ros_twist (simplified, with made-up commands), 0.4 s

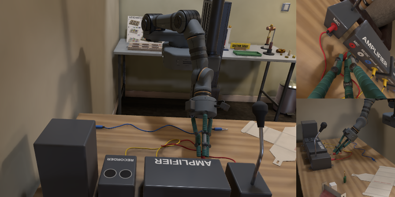R 24 617 60, 2 70 -72, 2 72 70, 16. Base. Camera 234 1310 588, -1 -91 -43, -100 -1 5

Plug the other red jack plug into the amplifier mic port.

twist: {linear: {x: 0.000, y: 0.000, z: 0.000}, angular: {x: 0.00, y: 0.00, z: 0.02}}
gripper: {position: 0.000}
cmd_vel: {linear: {x: 0.000, y: 0.000}, angular: {z: 0.000}}
